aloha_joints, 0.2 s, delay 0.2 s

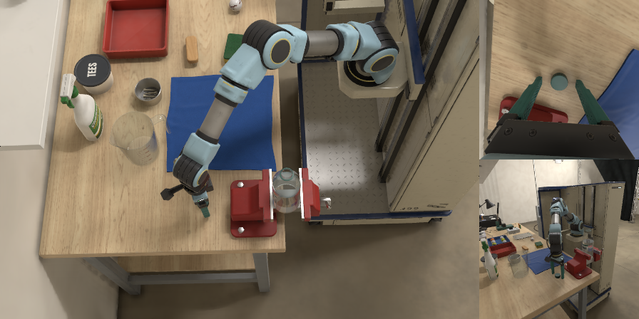R joints 69 49 31 76 -26 62 -141, 559 -629 18, 0 0 -100, -96 -29 0, 69. Torso joints 643. Camera 1110 -425 1612, -39 -6 -92, 1 100 -6
[1.204, 0.858, 0.541, 1.334, -0.458, 1.076, -2.460, 0.86, 0.643]

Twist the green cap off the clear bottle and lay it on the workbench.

[1.212, 0.781, 0.571, 1.260, -0.417, 1.217, -2.493, 1.00, 0.643]
